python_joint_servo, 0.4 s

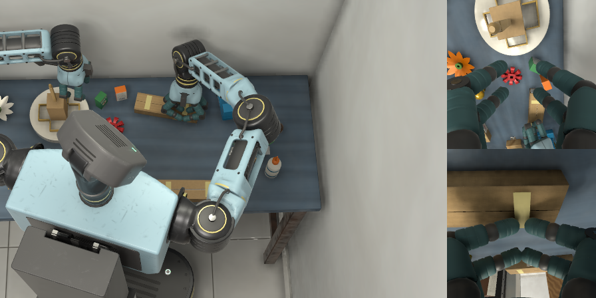R joints 88 11 -117 68 -66 80 -47, 439 -66 813, -38 -7 -92, 14 -99 2, 4, tips 19 -9 109, 19 11 109, -19 7 108, -19 -7 108. L joints 93 62 -93 127 -89 89 73, 380 201 951, 0 0 -100, 99 13 0, 31, tips 19 24 131, 19 -23 131, -19 -24 131, -19 23 131. Torso joints 684. Base. Camera -336 -277 2667, 36 4 -93, 29 -96 7
right.servo_j([1.530, 0.190, -2.040, 1.194, -1.144, 1.403, -0.817])
right.gripper.move(0.004)
right.move_thumb(0.019, -0.009, 0.109)
right.move_index(0.019, 0.011, 0.109)
right.move_middle(-0.019, 0.007, 0.108)
right.move_ring(-0.019, -0.007, 0.108)
left.servo_j([1.617, 1.081, -1.618, 2.223, -1.561, 1.551, 1.273])
left.gripper.move(0.031)
left.move_thumb(0.019, 0.024, 0.131)
left.move_index(0.019, -0.023, 0.131)
left.move_middle(-0.019, -0.024, 0.131)
left.move_ring(-0.019, 0.023, 0.131)
torso.move(0.684)
base.move(0.000, 0.000, 0.000)

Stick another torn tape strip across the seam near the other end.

right.servo_j([1.507, 0.190, -2.038, 1.170, -1.144, 1.390, -0.843])
right.gripper.move(0.000)
right.move_thumb(0.019, -0.007, 0.108)
right.move_index(0.019, 0.007, 0.107)
right.move_middle(-0.019, 0.007, 0.107)
right.move_ring(-0.019, -0.007, 0.107)
left.servo_j([1.616, 1.079, -1.618, 2.218, -1.560, 1.550, 1.270])
left.move_index(0.019, -0.024, 0.131)
